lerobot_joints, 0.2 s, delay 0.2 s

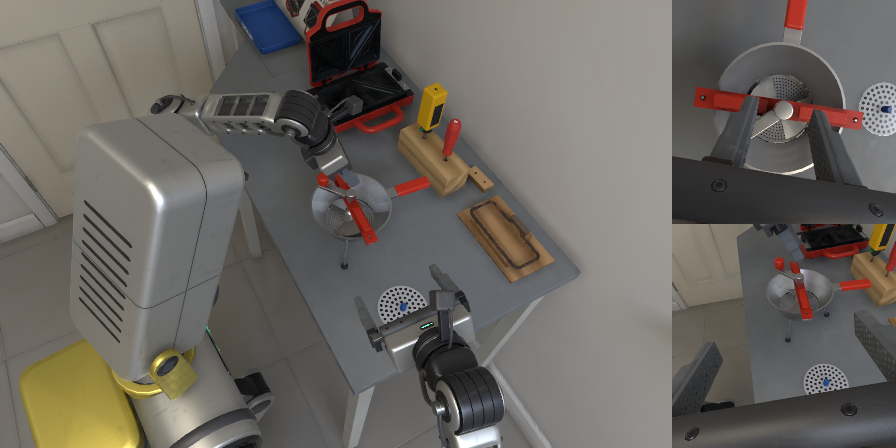R joints 52 42 -17 128 -82 78 -14, 374 -78 1149, 24 87 -43, 97 -19 16, 110. L joints 79 54 -58 114 -106 94 41, 485 219 1046, 45 -10 -89, -22 -97 0, 42. Torso joints 383. Base. Camera 108 -298 1815, 31 46 -83, 84 -54 2
{"right_j1.pos": 52.1, "right_j2.pos": 41.6, "right_j3.pos": -16.6, "right_j4.pos": 127.5, "right_j5.pos": -82.0, "right_j6.pos": 77.8, "right_j7.pos": -14.1, "right_grip.pos": 100, "left_j1.pos": 79.2, "left_j2.pos": 54.2, "left_j3.pos": -57.7, "left_j4.pos": 113.7, "left_j5.pos": -105.7, "left_j6.pos": 93.8, "left_j7.pos": 40.6, "left_grip.pos": 38, "t1.pos": 383.2, "forward.pos": 0.0, "left.pos": 0.0, "turn_left.pos": 0.0}

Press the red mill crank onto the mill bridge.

{"right_j1.pos": 52.1, "right_j2.pos": 41.6, "right_j3.pos": -16.5, "right_j4.pos": 127.5, "right_j5.pos": -82.0, "right_j6.pos": 77.8, "right_j7.pos": -14.2, "right_grip.pos": 100, "left_j1.pos": 86.3, "left_j2.pos": 59.5, "left_j3.pos": -50.9, "left_j4.pos": 122.9, "left_j5.pos": -96.1, "left_j6.pos": 103.3, "left_j7.pos": 49.9, "left_grip.pos": 38, "t1.pos": 383.2, "forward.pos": -0.2, "left.pos": 0.0, "turn_left.pos": 0.0}
